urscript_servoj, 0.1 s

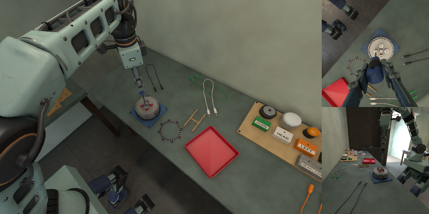R joints 26 28 54 79 -22 85 -122, 521 95 263, -2 0 -100, 51 86 -1, 31. Torso joints 301. Base. Camera 316 -253 689, 35 41 -84, 66 -75 -9
servoj([0.4550, 0.4815, 0.9506, 1.3832, -0.3790, 1.4842, -2.1311])
rq_move(198)
set_torso([0.301])
set_base([0.000, 0.000, 0.0000])

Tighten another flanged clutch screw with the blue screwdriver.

servoj([0.4531, 0.4816, 0.9504, 1.3829, -0.3790, 1.4847, -2.1307])
rq_move(213)
set_base([0.000, 0.000, -0.0003])
